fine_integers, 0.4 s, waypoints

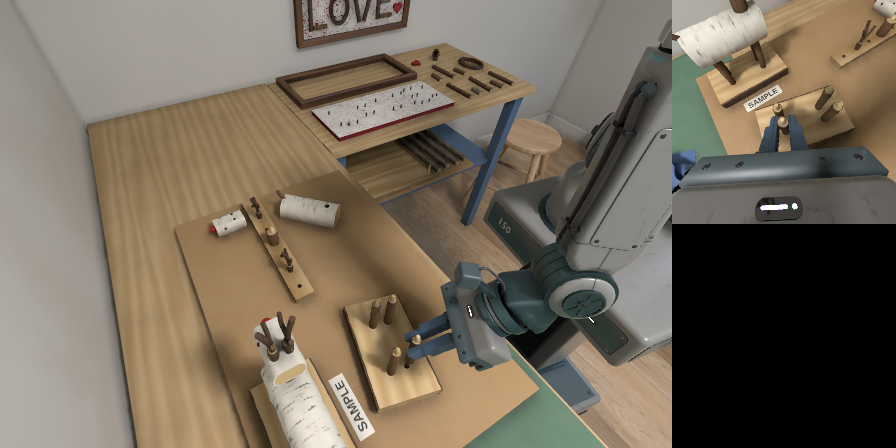R 465 104 119, 64 -21 -74, -31 -95 0, 13. Camera 656 283 619, -23 -65 -72, -94 33 1
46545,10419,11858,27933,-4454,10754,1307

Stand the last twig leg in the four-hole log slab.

46675,10432,11603,27936,-4452,10787,45
